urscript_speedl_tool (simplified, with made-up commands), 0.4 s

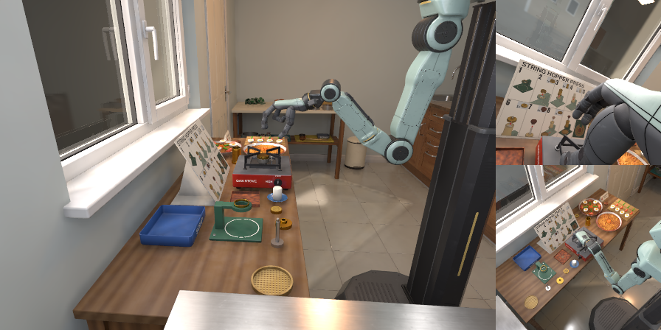R 100 279 1155, -41 91 6, -77 -38 51, 59, tips 20 15 149, 31 94 150, 8 94 150, -13 49 80. Base. Camera 561, 0 35 94, 100 1 0

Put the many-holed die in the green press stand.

speedl(in_tool([0.139, -0.151, 0.112, 0.20, 0.05, -0.46]), a=5)
rq_move(128)
set_thumb([0.000, 0.003, 0.000])
set_index([0.000, 0.000, 0.000])
set_middle([0.000, 0.000, 0.000])
set_ring([0.000, 0.000, 0.000])
set_base([0.000, 0.000, 0.000])
